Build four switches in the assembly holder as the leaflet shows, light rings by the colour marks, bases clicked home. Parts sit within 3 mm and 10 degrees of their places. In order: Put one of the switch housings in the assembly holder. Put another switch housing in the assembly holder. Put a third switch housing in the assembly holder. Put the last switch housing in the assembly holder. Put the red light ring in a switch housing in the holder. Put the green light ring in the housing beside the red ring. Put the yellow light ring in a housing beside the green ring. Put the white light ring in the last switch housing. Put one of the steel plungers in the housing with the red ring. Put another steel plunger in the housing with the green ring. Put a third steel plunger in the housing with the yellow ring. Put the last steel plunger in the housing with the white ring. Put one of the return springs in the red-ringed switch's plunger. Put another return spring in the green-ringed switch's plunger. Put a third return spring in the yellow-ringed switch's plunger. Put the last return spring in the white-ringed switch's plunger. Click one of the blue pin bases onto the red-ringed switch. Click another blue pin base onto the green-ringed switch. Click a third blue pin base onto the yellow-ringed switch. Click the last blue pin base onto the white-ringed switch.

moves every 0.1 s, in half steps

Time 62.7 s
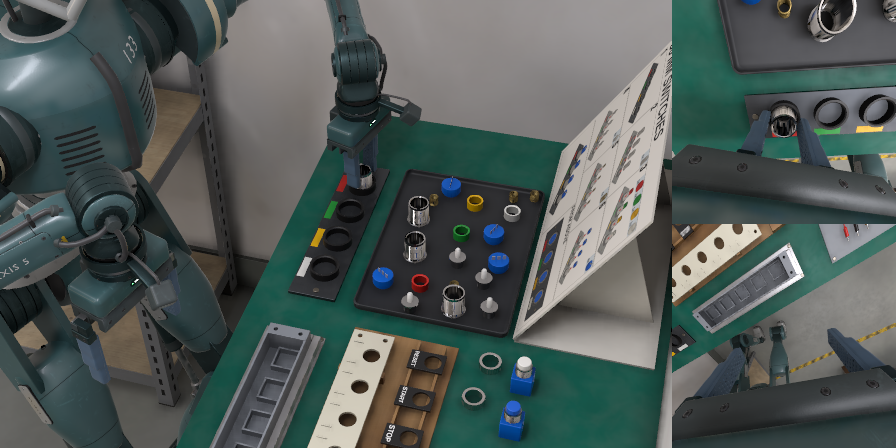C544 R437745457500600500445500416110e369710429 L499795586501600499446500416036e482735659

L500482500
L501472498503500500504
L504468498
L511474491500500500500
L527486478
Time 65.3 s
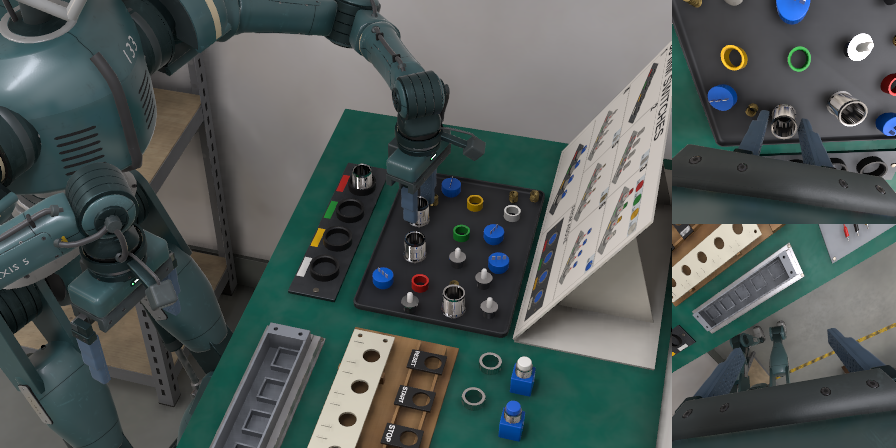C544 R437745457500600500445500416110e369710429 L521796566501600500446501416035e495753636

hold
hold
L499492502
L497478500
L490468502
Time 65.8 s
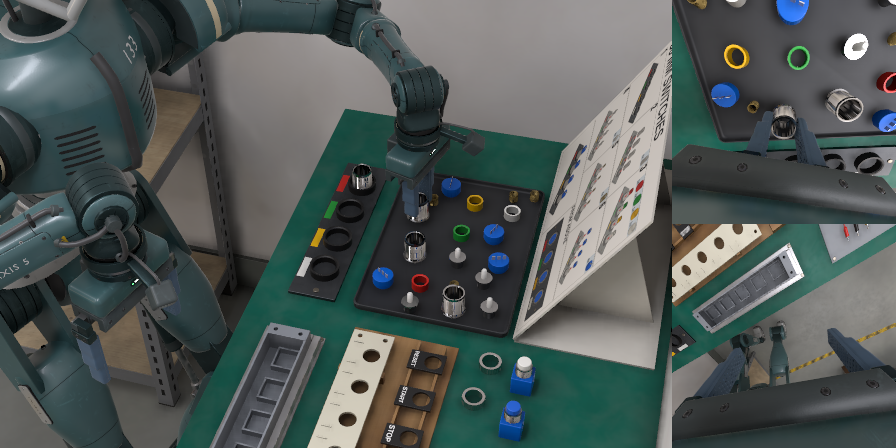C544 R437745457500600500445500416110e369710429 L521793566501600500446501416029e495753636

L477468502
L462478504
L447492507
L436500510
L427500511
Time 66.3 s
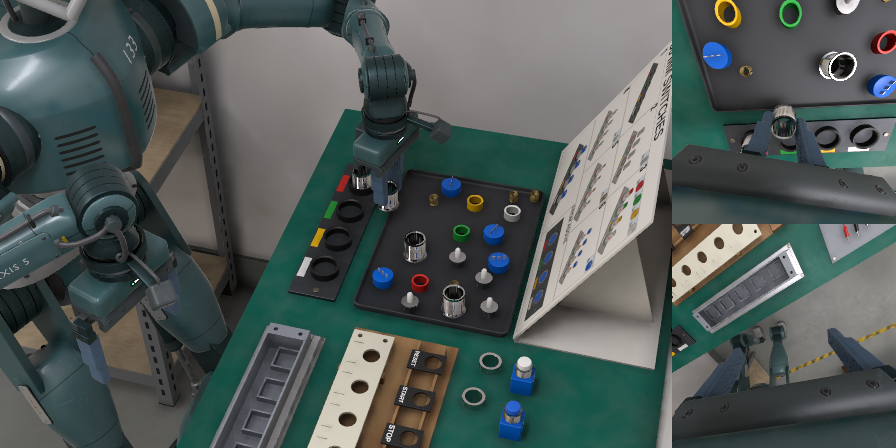C544 R437745457500600500445500416110e369710429 L507789568501600500446501416029e494751640

L431500509
L441500507
L455504506
L472508505
L485508503
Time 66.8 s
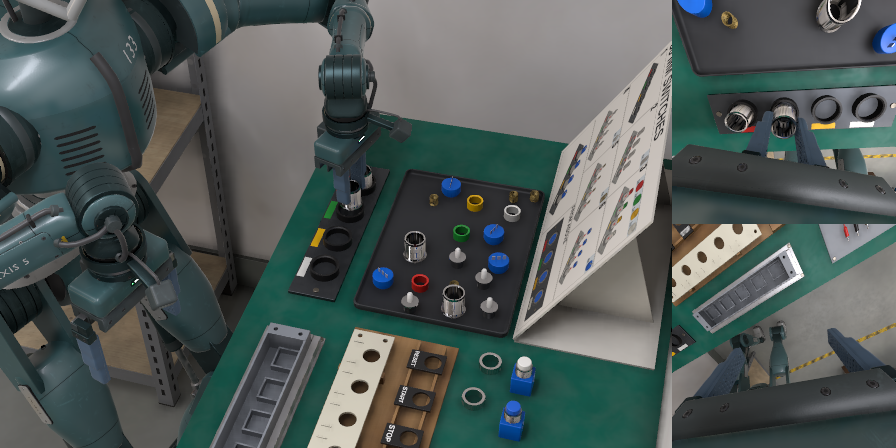C544 R437745457500600500445500416110e369710429 L495790570501600500446501416029e491751644

hold
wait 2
L501502498
L501506498
L503508500
L502510501
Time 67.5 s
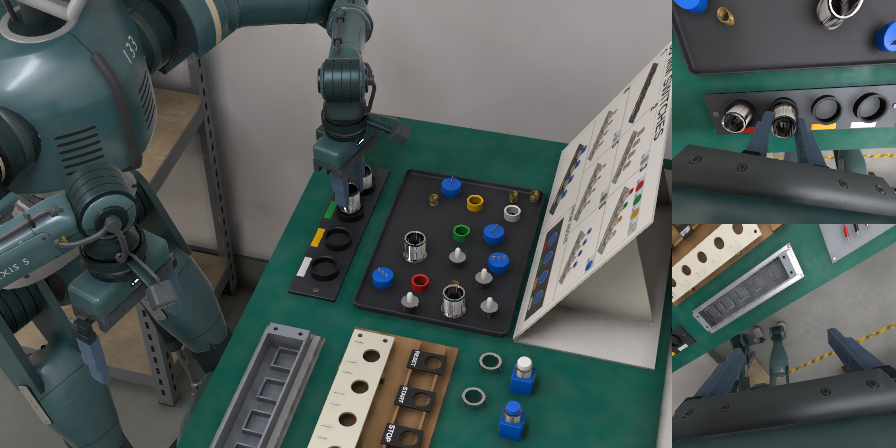C544 R437745457500600500445500416110e369710429 L495792570501600500446501416029e491751644

L500510500
L500508500
L500508500
L500510500
L500510500
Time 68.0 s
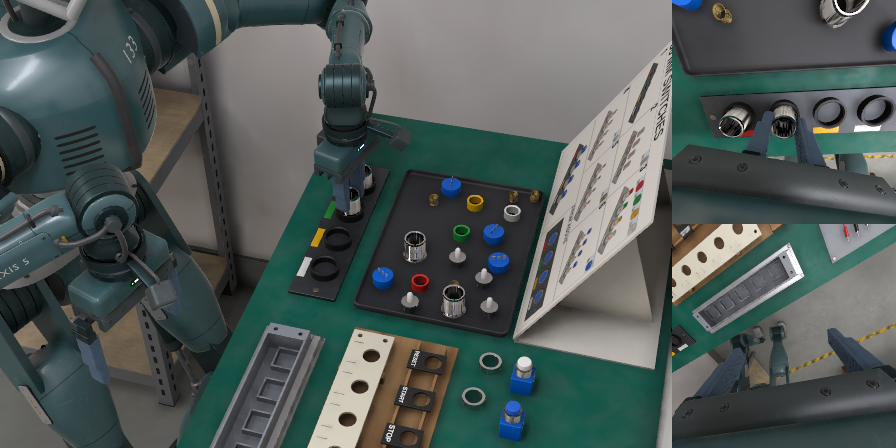C544 R437745457500600500445500416110e369710429 L495794570501600500446501416029e490752644

L500508500
L500506500
hold
hold
L500502500500500500507
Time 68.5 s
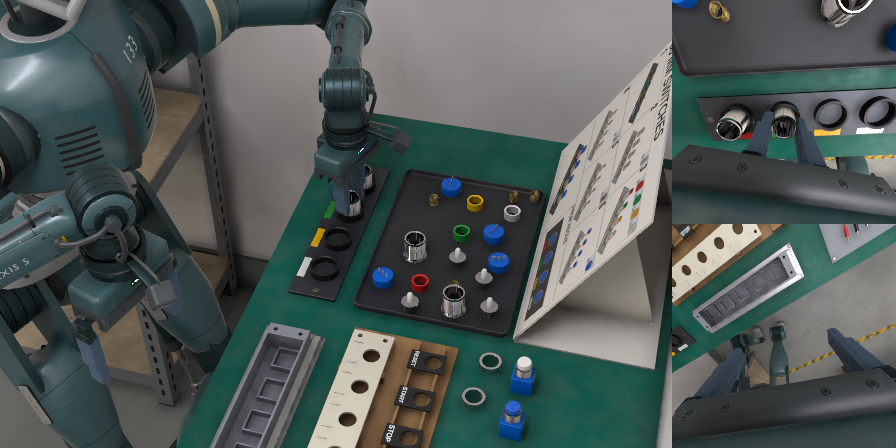C544 R437745457500600500445500416110e369710429 L495795570501600500446501416029e490752644

hold
hold
hold
L500496500
L500484500
L500470500500500500505
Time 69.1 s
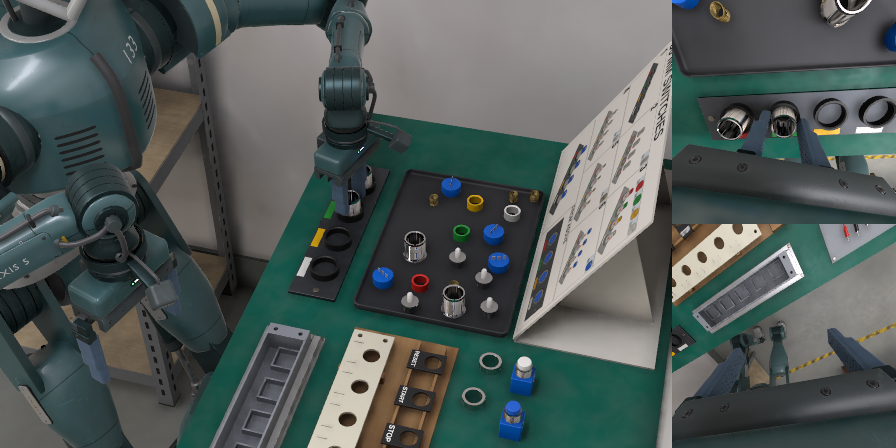C544 R437745457500600500445500416110e369710429 L495794570501600500446501416036e490752644

L501466498
L504470495
L516482485
L528494474e519500472
L544500459e527498460
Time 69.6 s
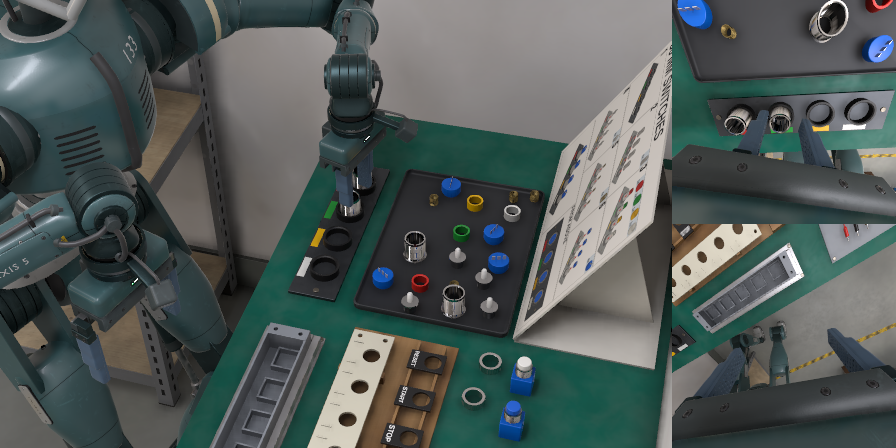C544 R437745457500600500445500416110e369710429 L498788567501600500446501416041e494751640

L556500448e532496448
L561500442e533496441
L562500440e528502437
L557500446e521504442
L549500455e519494453
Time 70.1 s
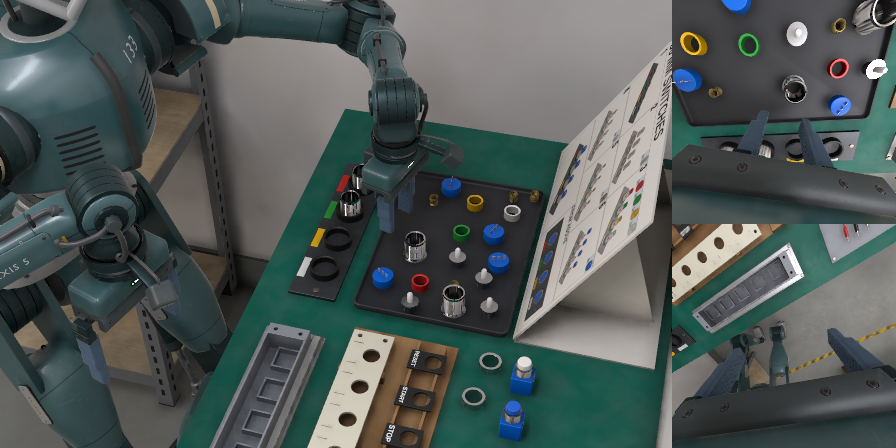C544 R437745457500600500445500416110e369710429 L514788552500600501446501416041e501751624

L535502469e515488471
L520506480e509490484
L508504491
hold
hold
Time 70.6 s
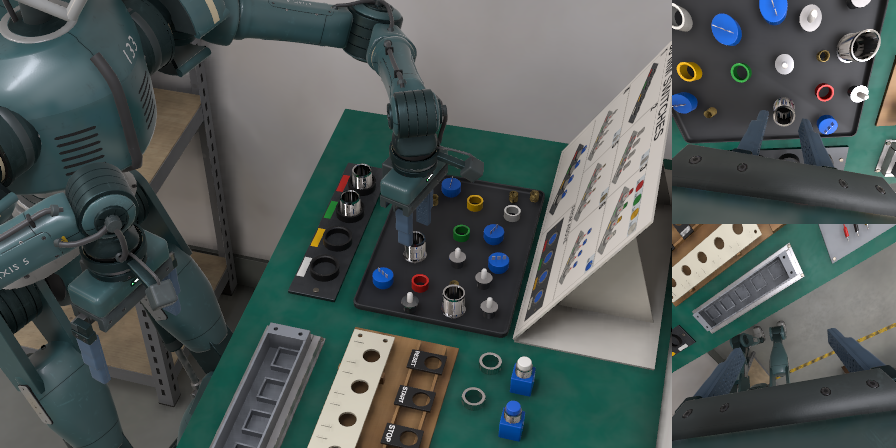C544 R437745457500600500445500416110e370710429 L519789547501600500446501416041e503749619

L502510501
L503520500
L501526498
L500526500
L500520500
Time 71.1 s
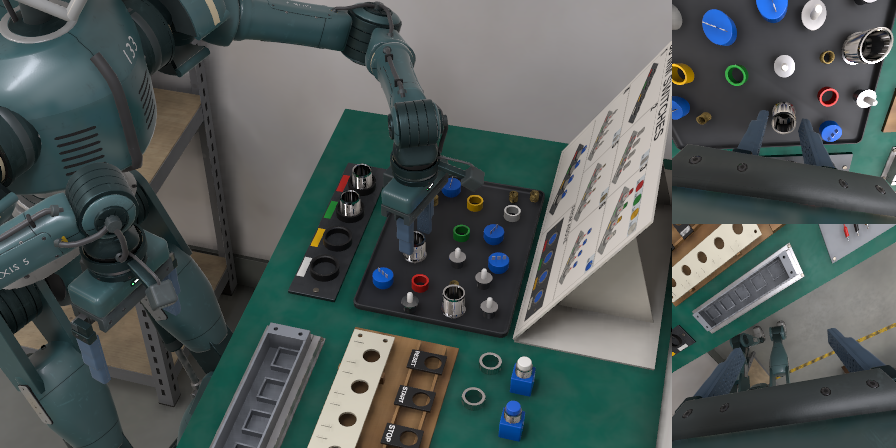C544 R437745457500600500445500416110e370710429 L519794547501600500446501416041e503751619

L499514502
L498508499
hold
L500500500
L500500500500500500485
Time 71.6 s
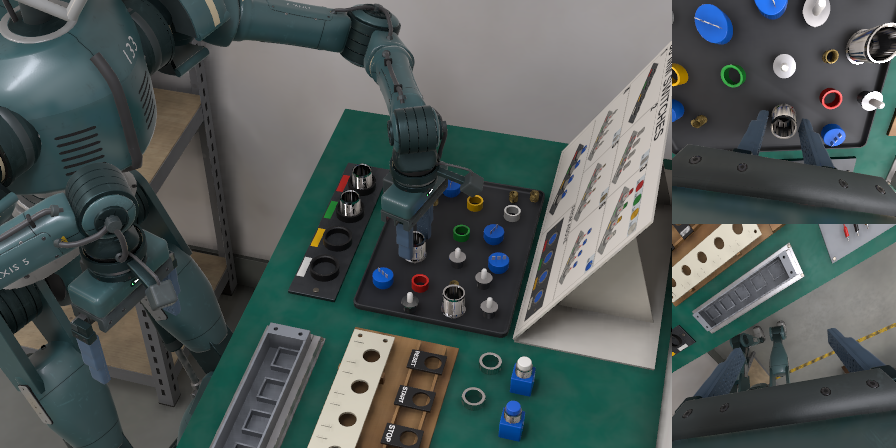C544 R437745457500600500445500416110e369710429 L519796547501600500446501416041e502752620

hold
hold
hold
L500496500
L499484502
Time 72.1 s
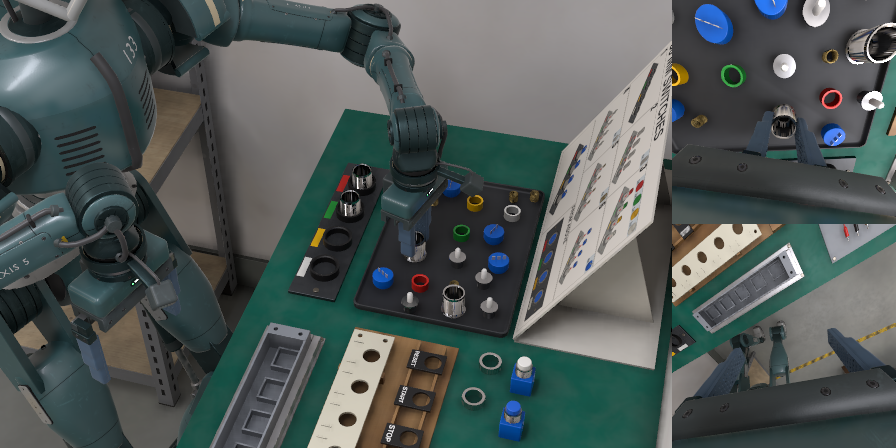C544 R437745457500600500445500416110e369710429 L519795547501600500446501416029e502752620

L495472503
L482470506
L467474508
L450484512
L435494517
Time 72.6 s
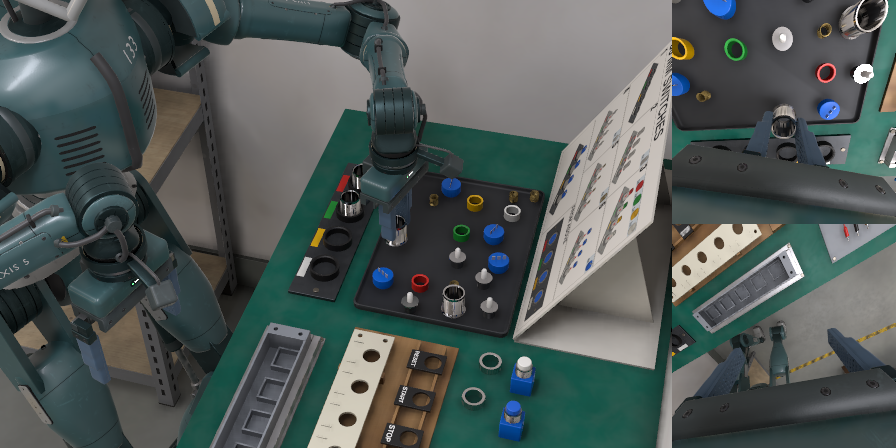C544 R437745457500600500445500416110e369710429 L510789549501600500446501416029e502750622

L425500520
L423500518
L430502516
L443502514
L461506511
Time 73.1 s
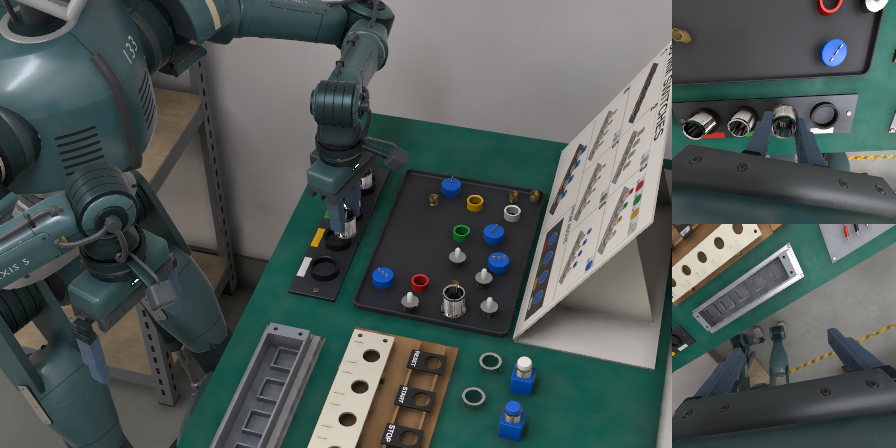C544 R437745457500600500445500416110e370710429 L492789554502600500446501416029e500752626

L476508506
L487506502
hold
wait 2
L500502500
L501506498
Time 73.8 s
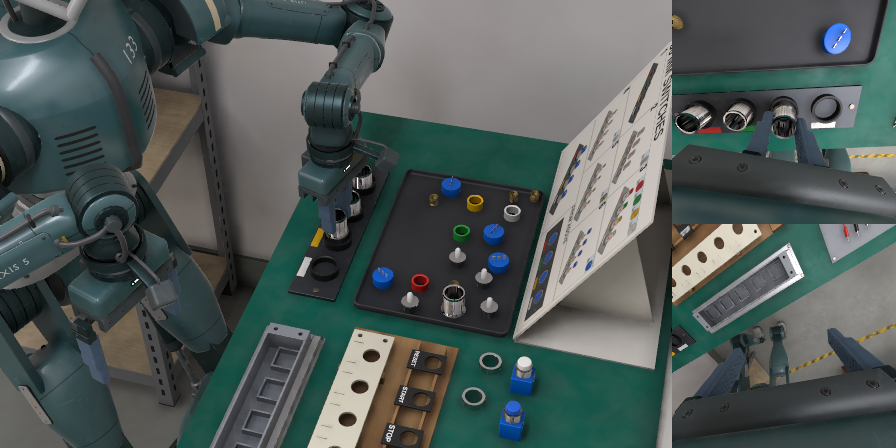C544 R437745457500600500445500416110e370710429 L490791554501600500446501416029e500753627

L502510501
L502510501
L500508500
L500508500
L500508500
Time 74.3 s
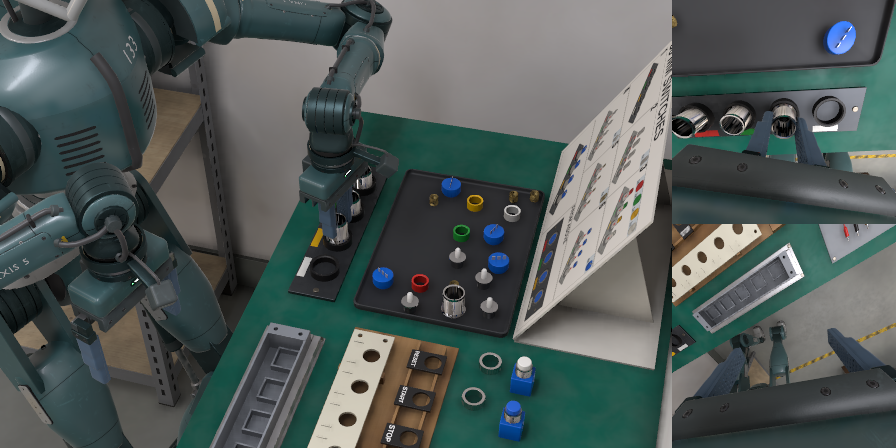C544 R437745457500600500445500416110e369710429 L490793554501600500446501416029e499754628

L500510500
L500510500
L500508500
L500506500
hold
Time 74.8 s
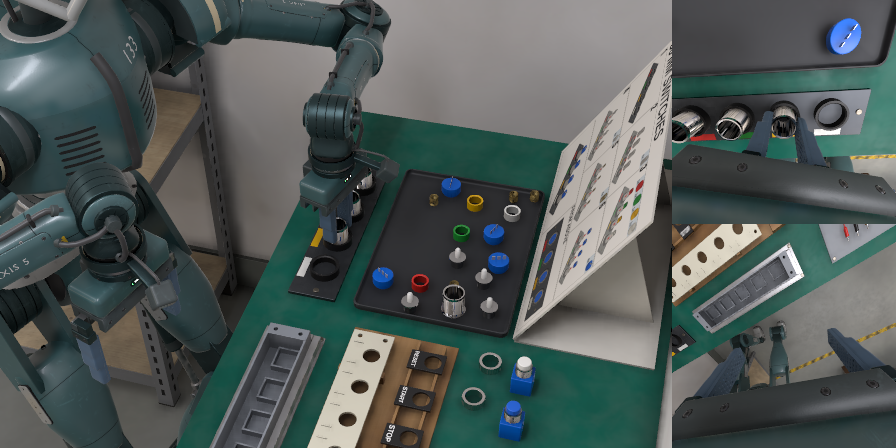C544 R437745457500600500445500416110e369710429 L490795554501600500446501416029e498754628

hold
L500502500500500500508
hold
hold
hold
L500496500
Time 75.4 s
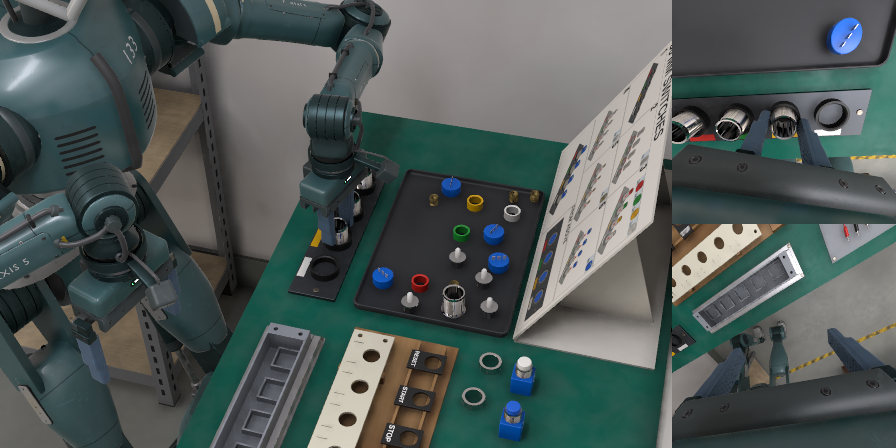C544 R437745457500600500445500416110e369710429 L490796554501600500446501416037e498754628

L500484500e506488500
L500470500500500500504
L501466498
L508470494e512478492
L524482481e516476482
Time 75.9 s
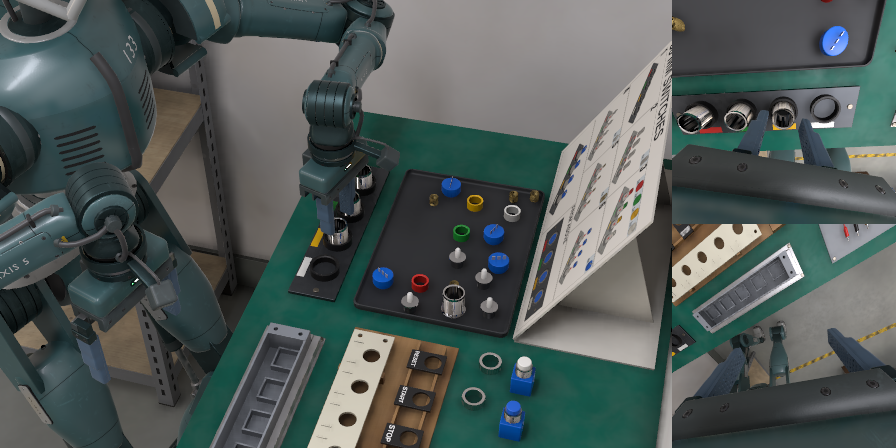C544 R437745457500600500445500416110e369710429 L491789554501600500446501416041e501750627

L540494466e516484472
L557500449e515498455
L572500438
L579500433
L582500433
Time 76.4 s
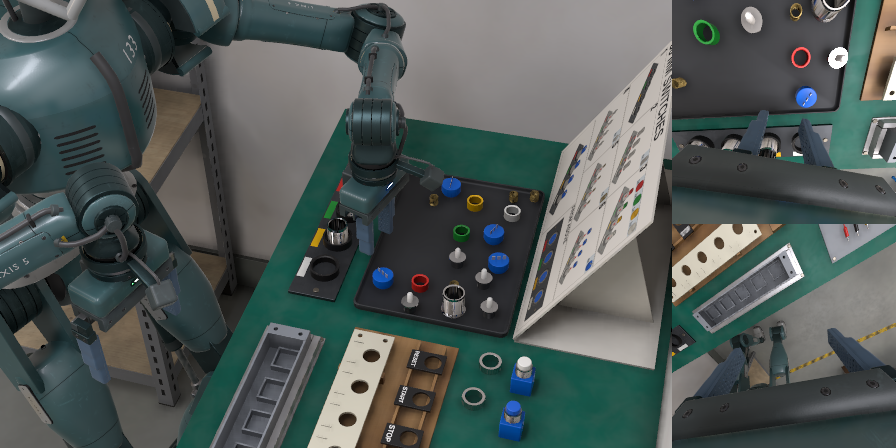C544 R437745457500600500445500416110e369710429 L507788540501600501446501416041e505749613

L582500433
L580500432
L575500435
L567500444
L548502460
